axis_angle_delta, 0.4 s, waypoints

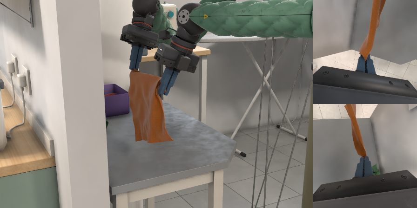R 714 85 256, 30 36 -88, 91 17 38, 2. L 678 290 229, 36 -11 -93, -92 -17 -34, 3. Base. Camera 1019 1442 560, -25 -92 -30, -96 27 -2

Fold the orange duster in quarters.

right position: 0.0 -0.3 0.0; rotation: 0.22 -0.22 -0.95 0.1; gripper: 0.1
left position: 0.0 0.7 -3.5; gripper: 0.5
base: 0.0 0.0 0.0
